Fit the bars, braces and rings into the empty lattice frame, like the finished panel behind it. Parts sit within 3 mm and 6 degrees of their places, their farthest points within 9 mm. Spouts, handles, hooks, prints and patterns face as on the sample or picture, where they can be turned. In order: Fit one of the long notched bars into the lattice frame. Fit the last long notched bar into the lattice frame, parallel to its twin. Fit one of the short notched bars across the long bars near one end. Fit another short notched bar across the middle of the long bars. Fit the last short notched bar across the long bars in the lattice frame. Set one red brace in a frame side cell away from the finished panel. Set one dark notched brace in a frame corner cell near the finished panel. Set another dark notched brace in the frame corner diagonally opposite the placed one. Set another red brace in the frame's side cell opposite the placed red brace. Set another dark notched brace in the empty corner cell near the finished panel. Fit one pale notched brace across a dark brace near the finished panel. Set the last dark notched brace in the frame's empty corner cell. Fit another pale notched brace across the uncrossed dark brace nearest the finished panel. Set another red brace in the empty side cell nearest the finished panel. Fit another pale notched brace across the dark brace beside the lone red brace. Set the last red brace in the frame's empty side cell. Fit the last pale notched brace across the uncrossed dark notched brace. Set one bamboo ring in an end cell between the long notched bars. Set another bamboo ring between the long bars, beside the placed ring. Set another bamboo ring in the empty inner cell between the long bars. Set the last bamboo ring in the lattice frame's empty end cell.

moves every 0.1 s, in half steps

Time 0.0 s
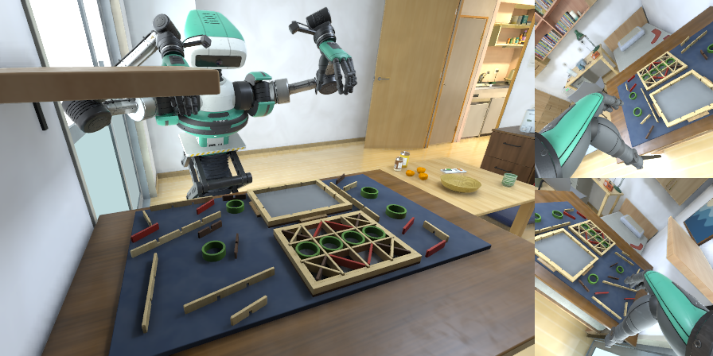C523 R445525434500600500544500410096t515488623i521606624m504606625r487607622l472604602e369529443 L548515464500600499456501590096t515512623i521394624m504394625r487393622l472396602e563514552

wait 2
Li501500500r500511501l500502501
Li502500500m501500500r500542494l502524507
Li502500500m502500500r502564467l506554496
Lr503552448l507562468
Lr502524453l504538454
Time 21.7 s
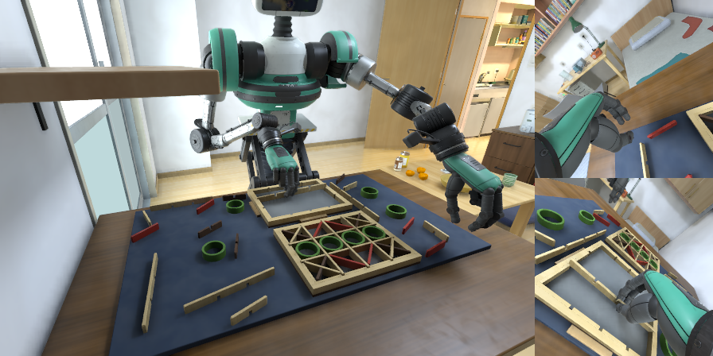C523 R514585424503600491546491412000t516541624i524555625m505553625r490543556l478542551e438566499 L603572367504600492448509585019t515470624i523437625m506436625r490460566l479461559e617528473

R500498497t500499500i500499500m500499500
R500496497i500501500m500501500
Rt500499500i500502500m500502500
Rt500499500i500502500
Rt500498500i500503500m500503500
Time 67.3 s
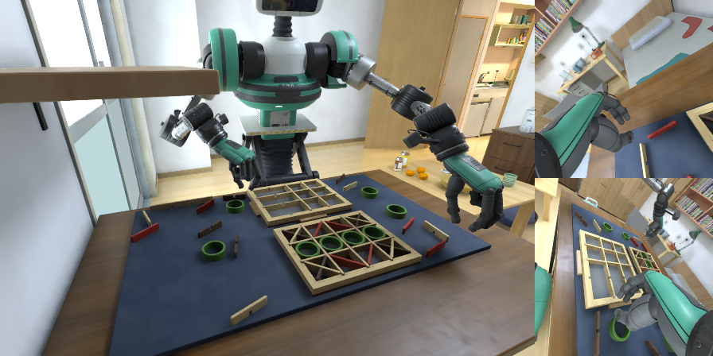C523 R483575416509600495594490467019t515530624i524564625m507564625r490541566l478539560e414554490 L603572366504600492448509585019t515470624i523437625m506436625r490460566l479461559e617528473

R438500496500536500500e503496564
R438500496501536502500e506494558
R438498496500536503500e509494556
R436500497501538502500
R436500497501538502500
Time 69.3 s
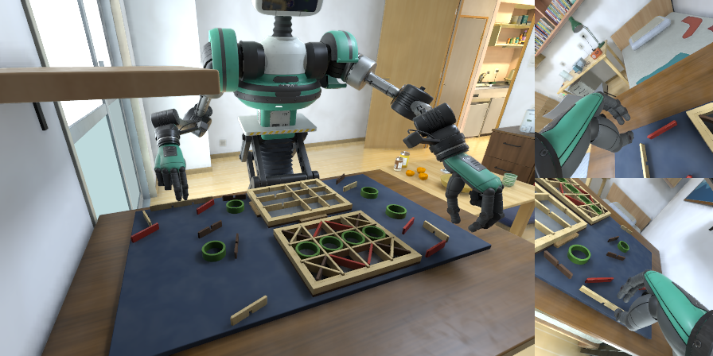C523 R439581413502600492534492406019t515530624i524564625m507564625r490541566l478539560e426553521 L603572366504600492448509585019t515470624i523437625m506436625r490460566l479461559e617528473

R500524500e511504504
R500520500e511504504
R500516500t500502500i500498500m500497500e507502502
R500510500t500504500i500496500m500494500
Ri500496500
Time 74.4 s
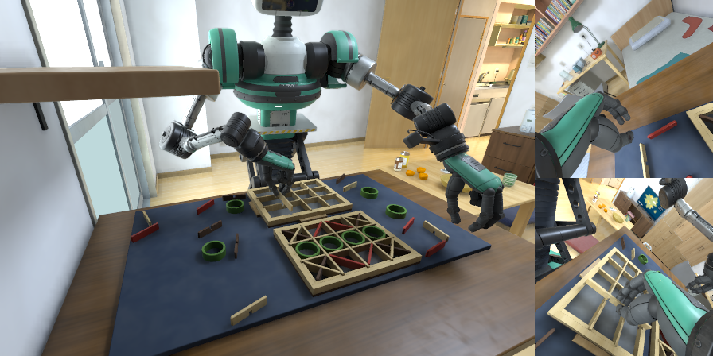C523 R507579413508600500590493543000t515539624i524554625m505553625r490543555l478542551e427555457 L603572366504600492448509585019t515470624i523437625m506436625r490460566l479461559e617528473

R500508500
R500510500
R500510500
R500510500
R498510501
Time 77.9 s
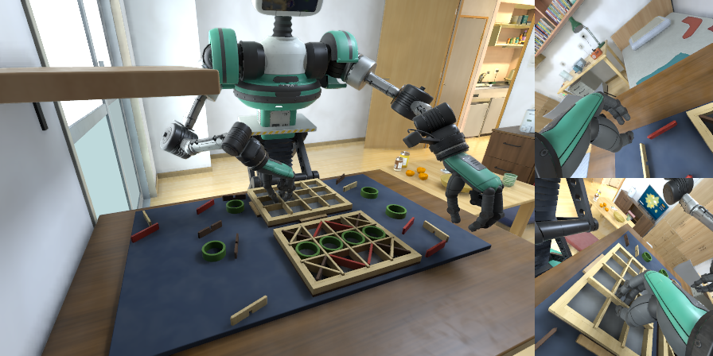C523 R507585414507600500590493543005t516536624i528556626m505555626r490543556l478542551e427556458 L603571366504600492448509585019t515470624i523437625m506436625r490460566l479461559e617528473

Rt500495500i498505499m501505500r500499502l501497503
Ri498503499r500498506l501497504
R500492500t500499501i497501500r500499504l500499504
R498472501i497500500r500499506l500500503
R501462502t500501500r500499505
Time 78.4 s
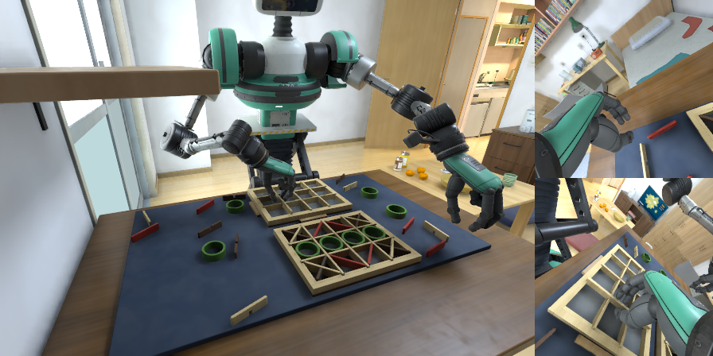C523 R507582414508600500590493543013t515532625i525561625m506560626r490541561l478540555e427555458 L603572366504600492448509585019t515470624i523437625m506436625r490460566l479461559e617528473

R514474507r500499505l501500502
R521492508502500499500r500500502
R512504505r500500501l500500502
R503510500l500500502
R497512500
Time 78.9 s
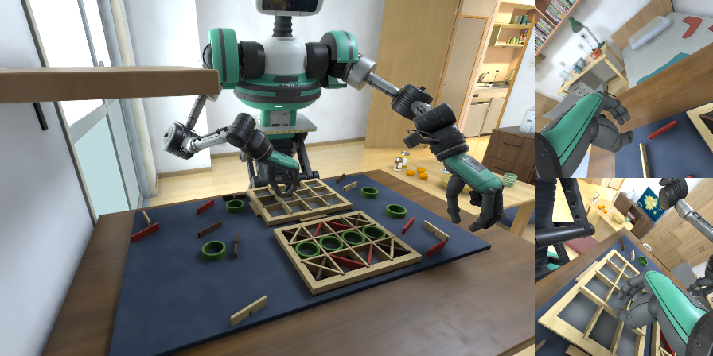C523 R510580415508600500590493543013t515533624i524561625m506560626r490540566l478540558e429555457 L603572366504600492448509585019t515470624i523437625m506436625r490460566l479461559e617528473

R497514500
R497518500
R499520498
R499524498t500499501
R498526501t500498502
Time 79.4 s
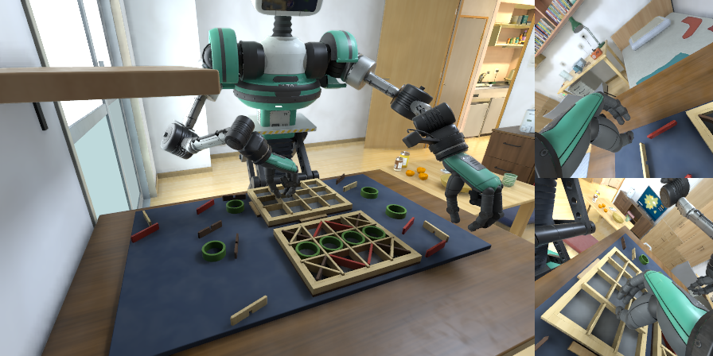C523 R509582414508600500590493543010t515535623i524561625m506560626r490540566l478540559e428555457 L603572367504600492448509585019t515470624i523437625m506436625r490460566l479461559e617528473

Rt500497502
R501516502t500496502
Rt500495502
Rt500494502
R501510502
R500494500t500493502
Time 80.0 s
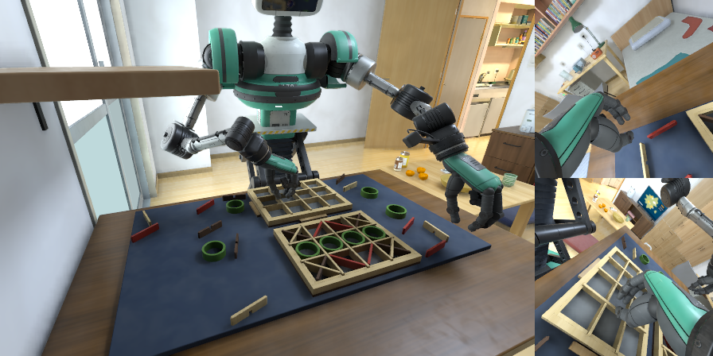C523 R509582414508600500590493543011t515535624i524561625m506560626r490540566l478540559e428555457 L603572367504600492448509585019t515470624i523437625m506436625r490460566l479461559e617528473

R500478500502502499500t500490502i500503501m501504500
R497466500502508499500t500492501i500503501
R493468501502516499500t500499499i500503500
R487480501502524499500t500502499e486504523
R479492500502530499500t500503499
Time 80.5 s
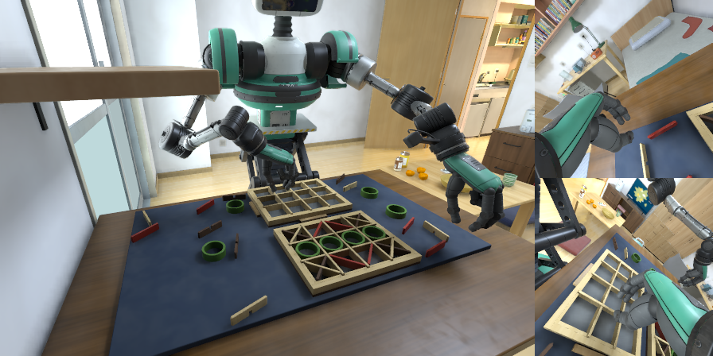C523 R508576414509600500595492530021t515528625i524564625m507564626r490540566l478540559e426555459 L603572366504600492448509585019t515470624i523437625m506436625r490460566l479461559e617528473

R472498498500532500500
R465500496500532500500
R459500496502532499500
R451500495502534499500
R444500496502534499500
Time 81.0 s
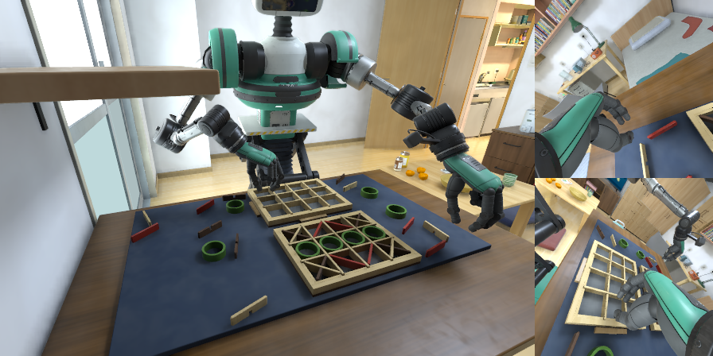C523 R497575413510599497600490500020t515529625i524564625m507564626r490540566l478540559e417554470 L603572366504600492448509585019t515470624i523437625m506436625r490460566l479461559e617528473

R437500495502532499500
R431500494502532499500e474490561
R424500492500532500500
R417500493500532500500
R410502491500532500500
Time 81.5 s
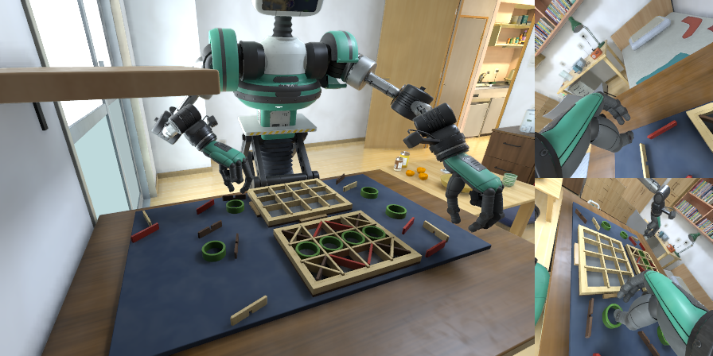C523 R479575411510599495596489473020t515529625i524564625m507564626r490540566l478540559e409551487 L603572366504600492448509585019t515470624i523437625m506436625r490460566l479461559e617528473

R401504491502532499500
R404508491502530499500
R424516492500524500500
R451518495501514502500
R476512497501506502500
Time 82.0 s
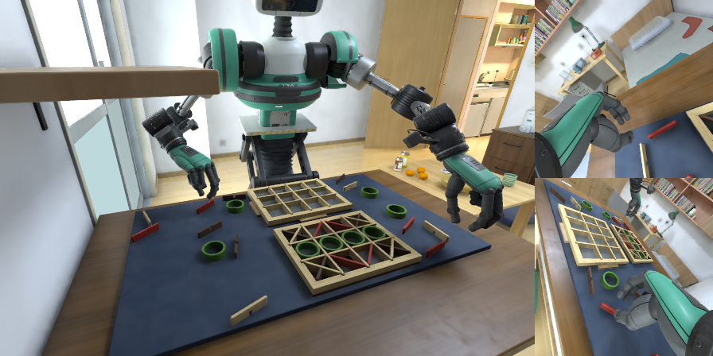C523 R457578409510599494586488451020t515529625i524564625m507564626r490540566l478540559e409549500 L603572366504600492448509585019t515470624i523437625m506436625r490460566l479461559e617528473

hold
hold
hold
hold
R501510502e508506503
R503520500
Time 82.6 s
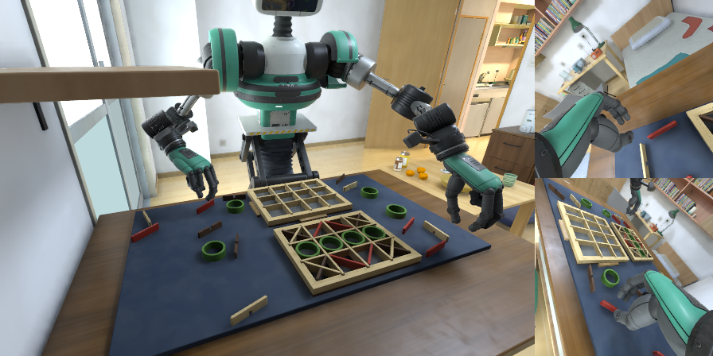C523 R457579409510599494586488451020t515529625i524564625m507564626r490540566l478540559e410549501 L603572366504600492448509585019t515470624i523437625m506436625r490460566l479461559e617528473

R502524499
R500524500
R500522500
R500516500t500504500i500497500m500496500
R500508500t500506500i500495500m500494500
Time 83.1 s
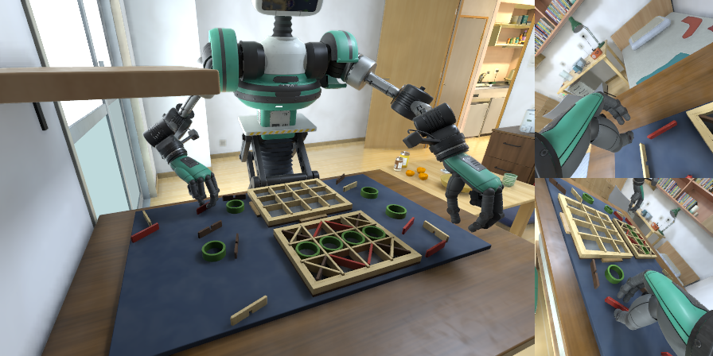C523 R457585409510599494586488451019t515530625i524564625m507563626r490540566l478540559e411550502 L603572366504600492448509585019t515470624i523437625m506436625r490460566l479461559e617528473

R500504500t500506500i500495500
Rt500506500i500495500m500494500
Rt500506500i500495500m500494500
Rt500506500i500495500m500494500
Rt500506500i500494500m500495500
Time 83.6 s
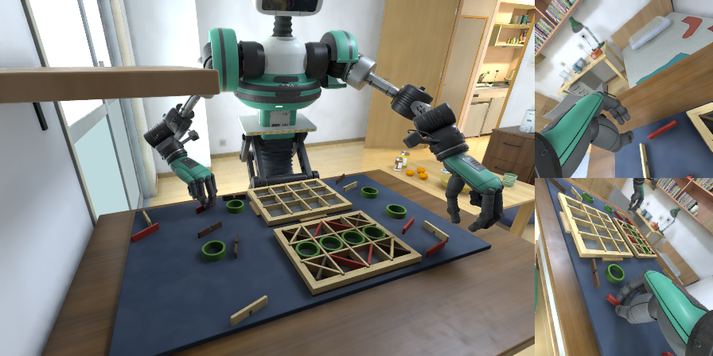C523 R457586409510599494586488451002t515538625i524556626m507554626r490540566l478540559e411550502 L603572366504600492448509585019t515470624i523437625m506436625r490460566l479461559e617528473

Rt500506498i499498499m499497498
Rt501514494i498495497m499494496r500500498l501500499
R498498501t502521491i498492496m499491494r500500497l501500497
R501482502t503522491i498490496m499490495
R504464502m499490495r500500497
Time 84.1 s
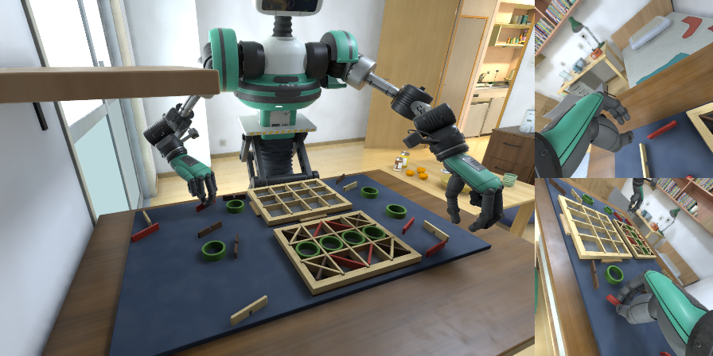C523 R457583409510599494586488451000t515540624i524555625m506554625r490540563l479540556e411550502 L603572366504600492448509585019t515470624i523437625m506436625r490460566l479461559e617528473

R519458507t502521492r500500497l500500498
R537462515502496499500l500500498
R566468527503492497500r500500497l500501498
R589476534505490496500
R600486537505488496500r500501497l500501498
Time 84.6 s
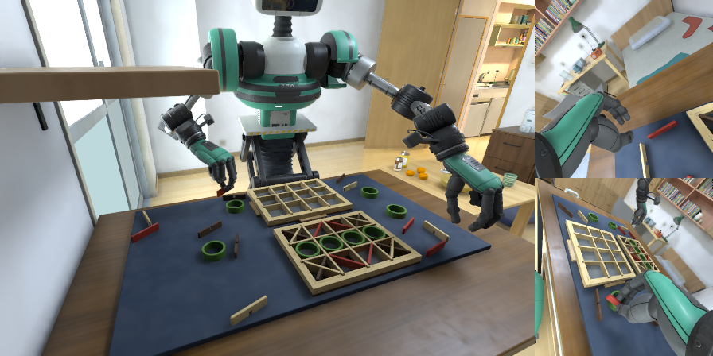C523 R473575415512599497589488456000t515540625i524555625m507554625r490540559l479541554e410550499 L603572366504600492448509585019t515470624i523437625m506436625r490460566l479461559e617528473

R600494537505488496500e514518474
R600498537507488496500e520522472
R600500537507490496500r500501498l500501498e526524469
R600500537505490496500e530526468
R597506537505490496500e537528470
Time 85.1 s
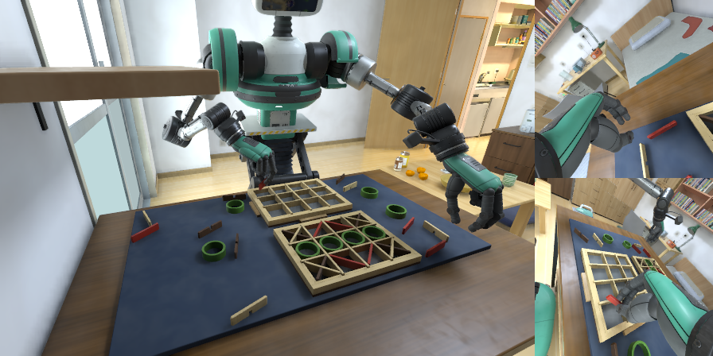C523 R500575426514599503593488464000t515540625i524555625m507554625r490542556l478542551e416556491 L603572366504600492448509585019t515470624i523437625m506436625r490460566l479461559e617528473

R577512530505490496500r499502499e535524480
R553516520
R525514510
R508504503500498497500
hold
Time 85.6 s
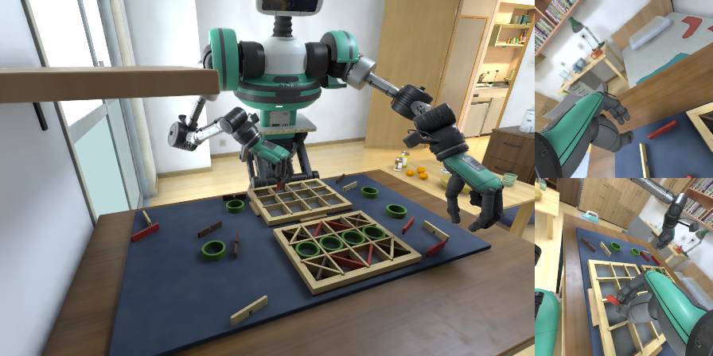C523 R509578430515599505594487468000t515540625i524555625m507554625r490543556l478542551e422560488 L603572366504600492448509585019t515470624i523437625m506436625r490460566l479461559e617528473

R500500500500500500500
R500500500
hold
hold
R500502500502502506500
R499506498505502512500
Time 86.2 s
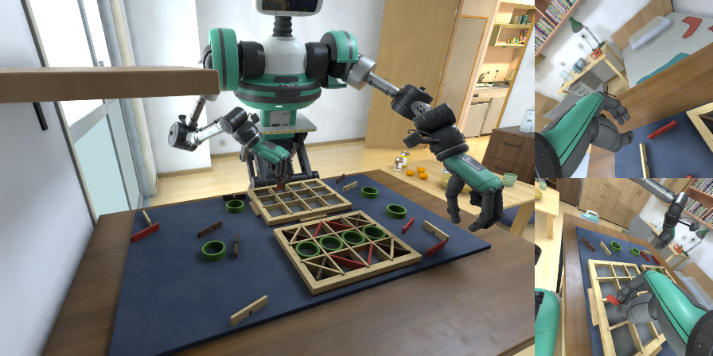C523 R509578430514599506594489467000t515540625i524555625m507554625r490543556l478542551e422560487 L603572366504600492448509585019t515470624i523437625m506436625r490460566l479461559e617528473

R499508498504502510500
R499510498
R499506498
R497504497
R499502498493500504500
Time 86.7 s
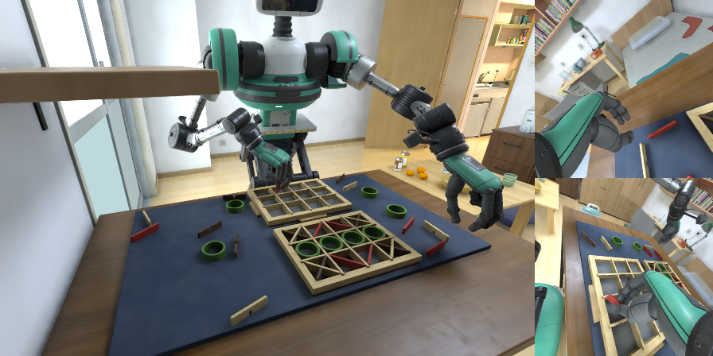C523 R509580429510599507594493466000t515540625i524555625m507554626r490543556l478542551e423560486 L603572366504600492448509585019t515470624i523437625m506436625r490460566l479461559e617528473

R501504502487500506500
R503508503487500506500
R501510504490500504500
R501506504494500502500
hold
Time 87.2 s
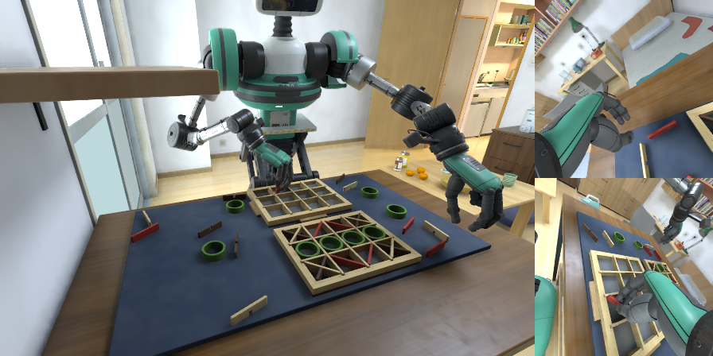C523 R509582429505600498594494467000t515540625i524555625m507554626r490543556l478542551e422559487 L603572366504600492448509585019t515470624i523437625m506436625r490460566l479461559e617528473

hold
R502506499
R500510500502500499500
R500514500
R500514500
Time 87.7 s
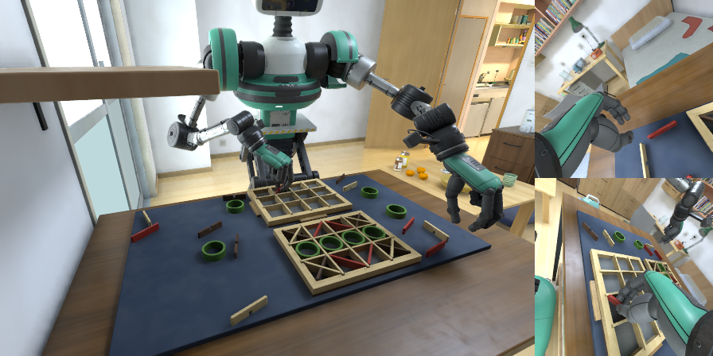C523 R509584429506600498594494467000t515540625i524555625m507554626r490543556l478542551e421559488 L603572366504600492448509585019t515470624i523437625m506436625r490460566l479461559e617528473

R498514501
R498512501
R498510501
R498510501501500502500
hold
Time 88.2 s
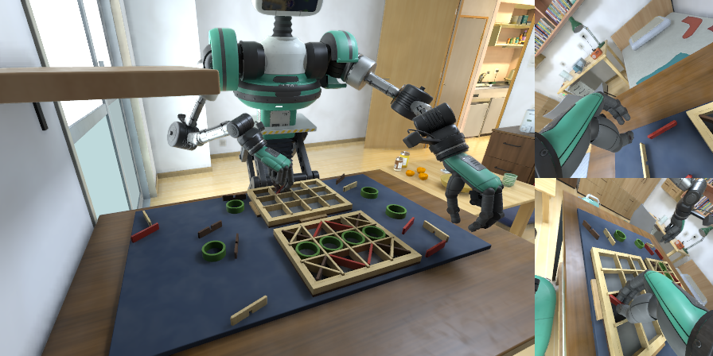C523 R509585430506600498594494467000t515540625i524555625m507554625r490543556l478542551e421559489 L603572367504600492448509585019t515470624i523437625m506436625r490460566l479461559e617528473

hold
R500502500t501510496i499495498m499495497
R500496500t499500500i500500501m500499500
Rt500499500i500501500m500501500
Rt500499500i500502500m500502500
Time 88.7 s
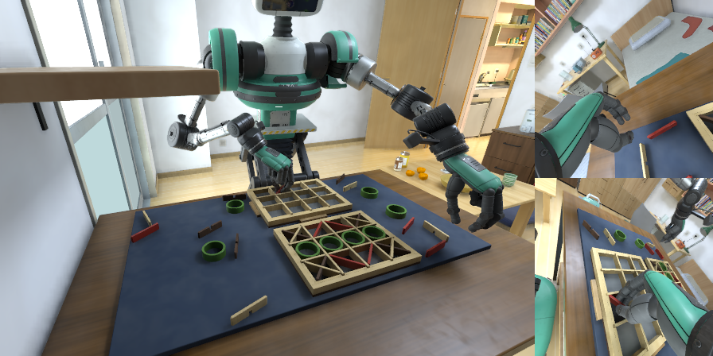C523 R509585429505600499594495467003t515538625i524556626m507555626r490543556l478542551e421559488 L603572366504600492448509585019t515470624i523437625m506436625r490460566l479461559e617528473

Rt500499499i500502499
Rt500498500i500503500m500503500
Rt500494500i500505500m500505500r500498504l500499503
Rt500496500r500499504
Ri500505500r500498507l501498506
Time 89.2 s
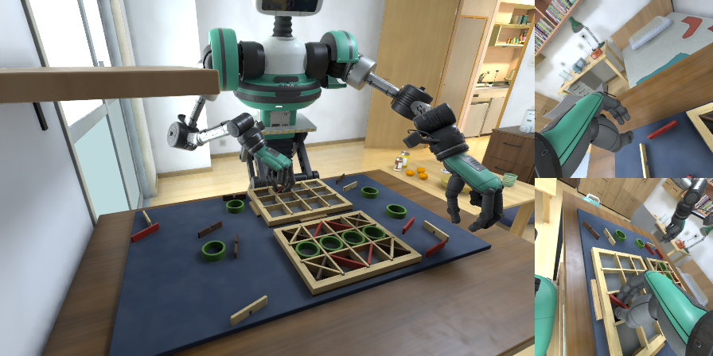C523 R509585429505600499594495467012t515533625i523560625m506561626r490542559l478541553e421559488 L603572366504600492448509585019t515470624i523437625m506436625r490460566l479461559e617528473

R500494500r500500504l500499503
R501474502i500504501r500500504l500500503
R497456497t500497500i501507501m500503500r500500502l500500502
R487454485500504500500i500504500r500500502
R469466468500508500500t500497500i500499500r500500502e498498489
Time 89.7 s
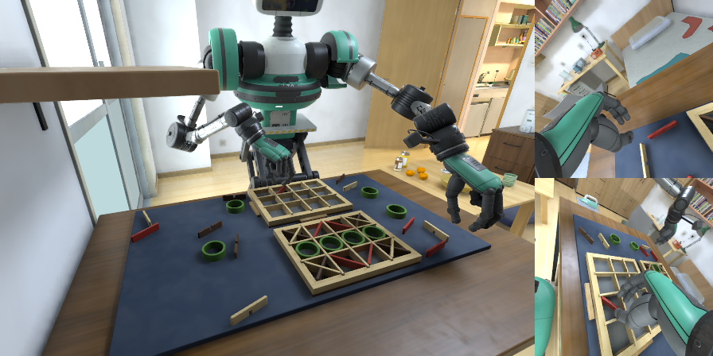C523 R508577428505600499594494466019t515531624i524567626m506563626r490541564l478540558e421559485 L603572366504600492448509585019t515470624i523437625m506436625r490460566l479461559e617528473

R451484447499512498500l501500501e490494495
R438496432497514497500r500499501e482490497
R430500426499516498500r500499501e480488496
R428500425499518498500l500499501e486490493
R430500423497518497500
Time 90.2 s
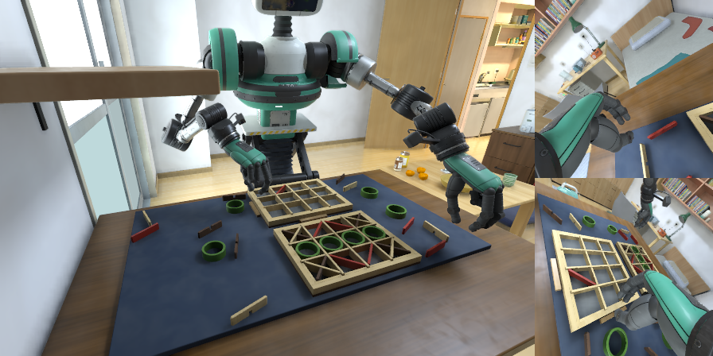C523 R490575409508600496587492452019t515530624i523564626m506564626r490540566l478539559e418557484 L603572366504600492448509585019t515470624i523437625m506436625r490460566l479461559e617528473

R431500425497518497500
R430498426497518500500
R430500426497518500500
R431502425496516498500
R435506429497516500500
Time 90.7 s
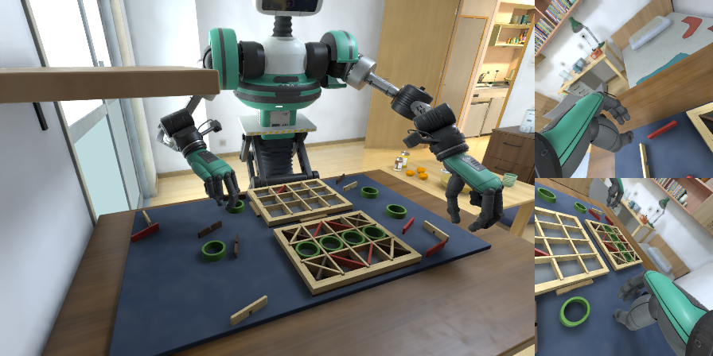C523 R471575388509599493579489439019t515530624i523564626m506564626r490540566l478539560e416555478 L603572366504600492448509585019t515470624i523437625m506436625r490460566l479461559e617528473

R448514444497514500500
R465518464497510500500
R483512483
hold
hold
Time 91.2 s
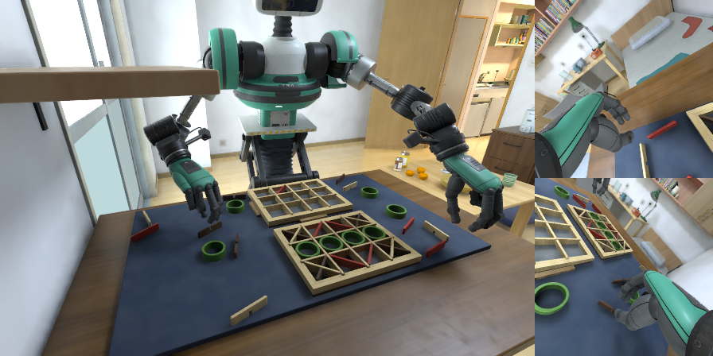C523 R465578381508599491575488435019t515530624i523564626m506564626r490540566l478539560e415554476 L603572366504600492448509585019t515470624i523437625m506436625r490460566l479461559e617528473

hold
hold
R500510500
R500522500502500499500
R501526502e510510505
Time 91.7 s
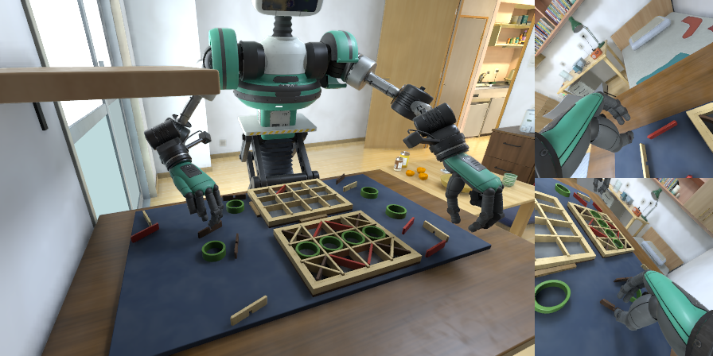C523 R465581381509599492575488435019t515530624i523564626m506564626r490540566l478539560e416555476 L603572366504600492448509585019t515470624i523437625m506436625r490460566l479461559e617528473

R501524502e510508505
R500522500e507504505
R500516500t500503500i500496500m500496500e505502503
R500510500t500505500i500494500m500494500
Ri500494500
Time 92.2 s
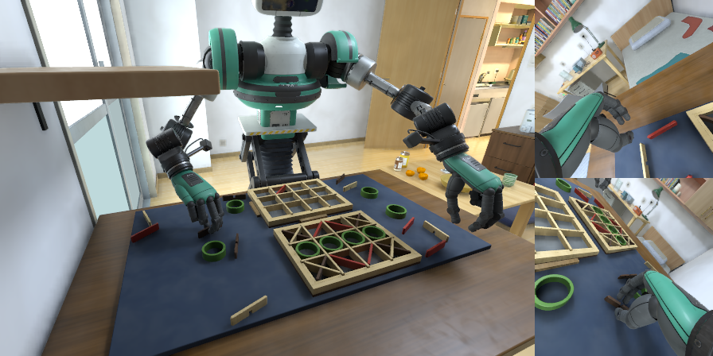C523 R465586381509599492575488435012t515533624i524560626m506560626r490540566l478539560e418556478 L603572366504600492448509585019t515470624i523437625m506436625r490460566l479461559e617528473

R500500500t500505500i500494500m500494500
Rt500505500i500494500m500494500
Ri500493500m500494500
Rt500505500m500495499
Rt501505498i499496498m500497498
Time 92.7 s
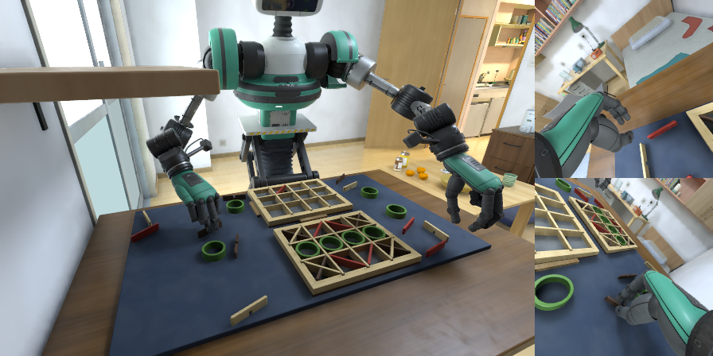C523 R465585381509599492575488435002t515537625i524553627m507553626r490540566l478539560e418556478 L603572366504600492448509585019t515470624i523437625m506436625r490460566l479461559e617528473

Rt502513495i498494497m499495497r500500497l501501498
R500498500t503520491i498491495m499492495
R500486500t503520492i498491496r500500497l501501497
R501474502t503520492i497489495m499491495r500500497
R518466508498496501500r500500497l501500498
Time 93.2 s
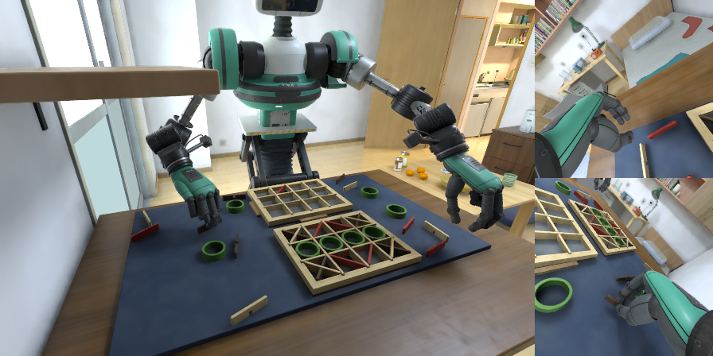C523 R466582382509599492575488435000t515539624i524553625m506553625r490540562l479540556e417556477 L603572366504600492448509585019t515470624i523437625m506436625r490460566l479461559e617528473

R539464517497490503500i497489496r500500497l500500498
R565464525495484504500r500500497l500500498
R587468535495480504500
R597478540495478504500r500501497l500501498
R597490540495478504500e526514485
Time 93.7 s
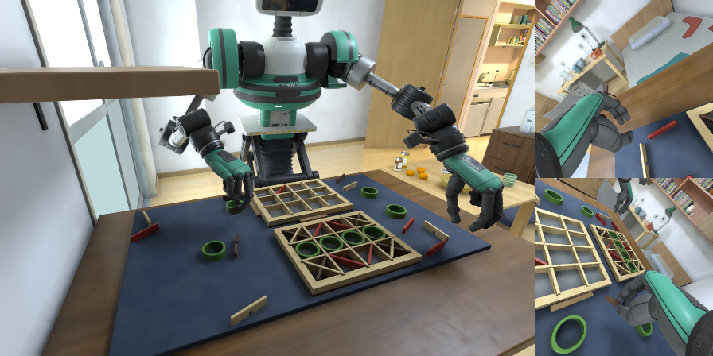C523 R483575389506599489584489447000t514539624i523553626m506553625r490540559l479540554e419556473 L603572366504600492448509585019t515470624i523437625m506436625r490460566l479461559e617528473

R597500540493478504500e533518487
R593506538491478502500r500501499l500501498
R575512530496484501500
R553516520497488500500
R526512512r499501499
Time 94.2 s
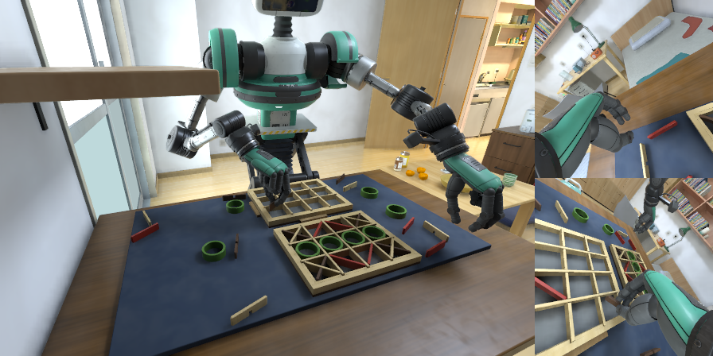C523 R505578398506599485592489463000t514539624i523553626m506553625r490542557l478542551e426560470 L603572366504600492448509585019t515470624i523437625m506436625r490460566l479461559e617528473

R507504505
R498500501500500500500
R500500500
hold
hold
R502504499501502502500
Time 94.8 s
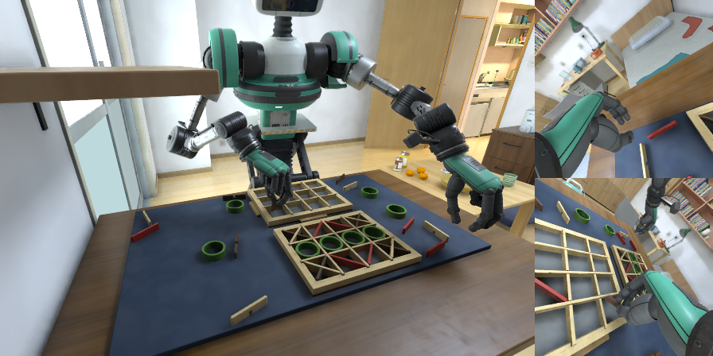C523 R506578398506599485592489463000t514539624i523553626m506553625r489542556l478542551e427560470 L603572366504600492448509585019t515470624i523437625m506436625r490460566l479461559e617528473

R503508500501502504500
R503510500501502504500
R503508500
R503506503
R502504506502500499500
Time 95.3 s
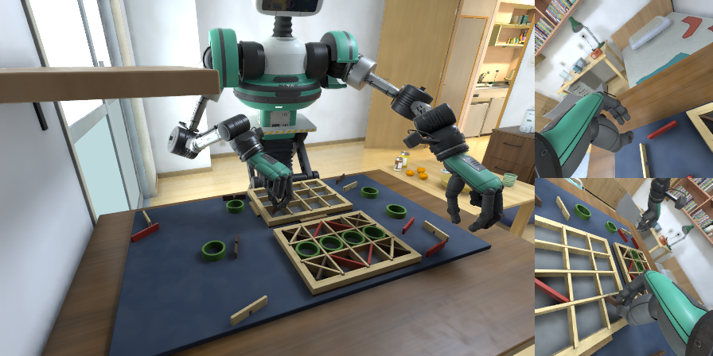C523 R506580398503599486592491462000t514539624i523553626m506553625r489542556l478542551e428560470 L603572366504600492448509585019t515470624i523437625m506436625r490460566l479461559e617528473

R500502503507500496500
R497504497513500494500
R499508496513500494500
R500510497512500495500
Rt502519493m500492496r500501499
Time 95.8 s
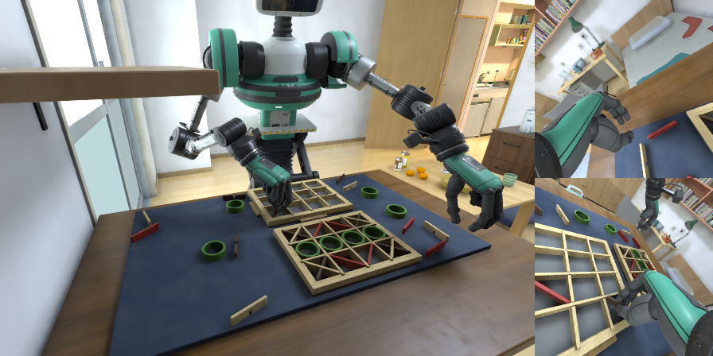C523 R506582398508600496591491461000t514539624i523553626m506553625r489542556l478542551e429560469 L603572366504600492448509585019t515470624i523437625m506436625r490460566l479461559e617528473

hold
hold
R500506500
R500512500
R500514500
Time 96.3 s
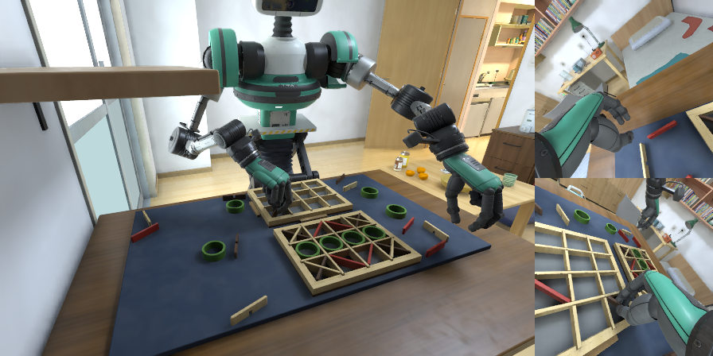C523 R506583398508600496591491461000t514539624i523552626m506553625r490543556l478542551e429561469 L603572366504600492448509585019t515470624i523437625m506436625r490460566l479461559e617528473

R500514500
R498516501
R498516501
hold
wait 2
R500504500t502510497i499494498m500496499
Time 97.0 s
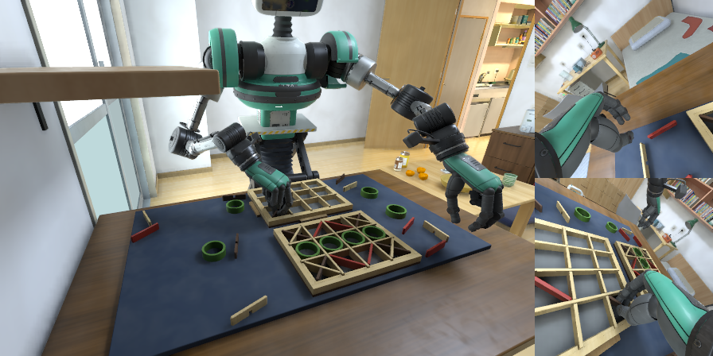C523 R506585398508600495591491461000t514539624i523553626m506553625r490543556l478542551e428561470 L603572367504600492448509585019t515470624i523437625m506436625r490460566l479461559e617528473

R500498500t499500500i500500501m500499500
R500498500t500499500i500501500m500501500
Rt500499499i499502499m500502499
Rt500499499i500504500m500502499
Rt500498500i500503500m500503500
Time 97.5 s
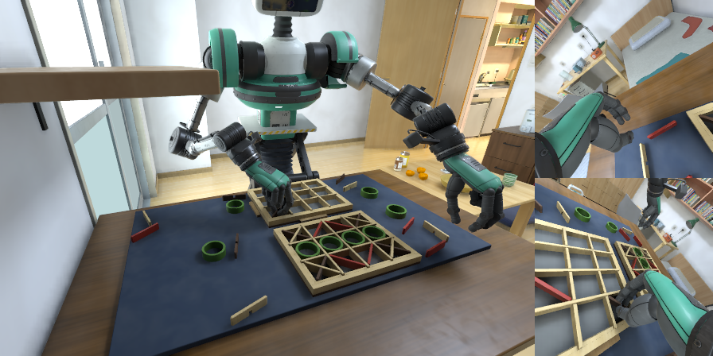C523 R506585398508600496591491461004t514536624i523555626m507555625r490543556l478542551e428561470 L603572366504600492448509585019t515470624i523437625m506436625r490460566l479461559e617528473

Rt500495500i500506500m500505500r500498504l500499503
Rt501496500r500499504
Rt501499500r500498507l501498506
R500494500l501499503
R500476500i501501500r500500504l500500503
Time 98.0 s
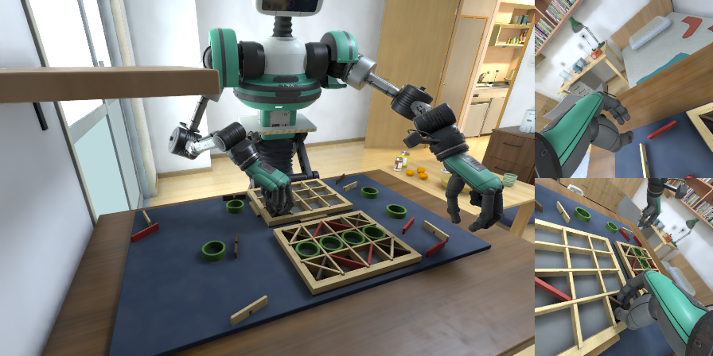C523 R506584398508600496591491461013t515533624i523561626m507560625r490541562l478540556e428561469 L603572366504600492448509585019t515470624i523437625m506436625r490460566l479461559e617528473

R499456498500498500500t500499501i501501500m500502501r500500502l500500502
R490454485500494500500r500500502
R478464469500488500500t500499500
R461482449500480497500r500500502l501500501e498482459
R448494432500472497500e499478450
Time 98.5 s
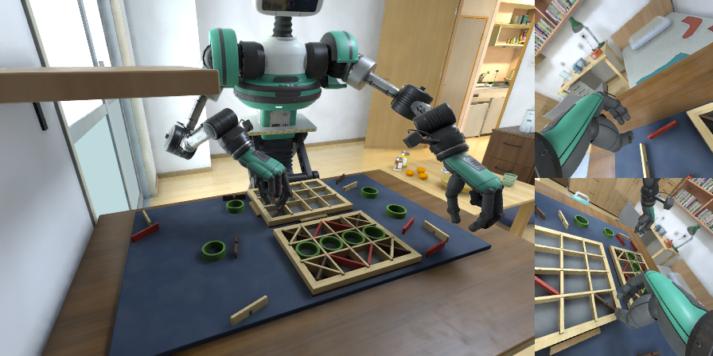C523 R502575392509600497595491469015t515532624i524562626m507562626r490541565l478540558e428557462 L603572366504600492448509585019t515470624i523437625m506436625r490460566l479461559e617528473

R443498423499468498500e502472442
R443500423499468498500l500499501
R443502423499470498500
R444506427499470498500
R457512442499476498500
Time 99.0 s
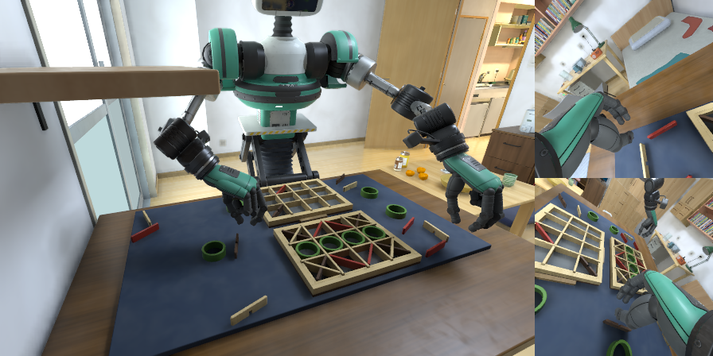C523 R488575373511599499599489494015t515532624i524562626m507562626r490541566l478539560e430548445 L603572366504600492448509585019t515470624i523437625m506436625r490460566l479461559e617528473

R470518460500484500500
R484512479500492500500
R495504494
hold
hold
